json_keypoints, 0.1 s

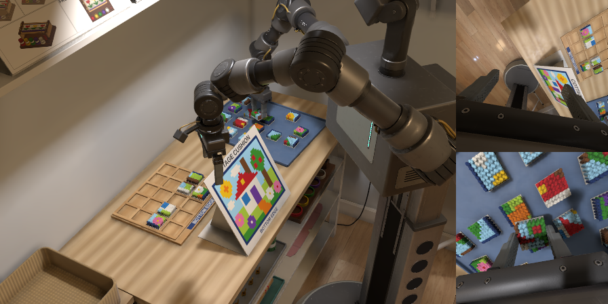R 152 -733 75, 0 -1 -100, 36 -93 1, 49. L 536 -20 435, 0 0 -100, 0 -100 0, 110. Base. Camera 786 1043 1330, -21 -76 -61, -96 29 -3
{"right": {"points": [151.8, -732.6, 195.5, 139.4, -701.1, 75.3, 164.4, -765.3, 75.7]}, "left": {"points": [535.6, -19.7, 555.2, 535.6, -84.6, 435.2, 535.6, 45.4, 435.3]}, "base": [0.0, 0.0, 0.000]}

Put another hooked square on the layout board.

{"right": {"points": [212.1, -696.1, 197.1, 205.5, -666.9, 77.3, 218.0, -724.6, 77.0]}, "left": {"points": [535.7, -19.5, 555.3, 535.7, -84.6, 435.3, 535.9, 45.4, 435.2]}, "base": [0.0, -0.1, 0.000]}
